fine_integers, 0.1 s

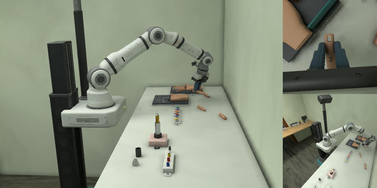R 601 373 81, -26 26 -93, 69 72 0, 17. Base. Camera 561 -1678 581, -15 96 -25, 99 14 -4
60113,37263,8099,-10360,-25862,-2028,1689,0,0,0

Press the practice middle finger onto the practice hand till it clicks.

59044,37100,9533,-12506,-25006,-2455,45,11,-6,-6
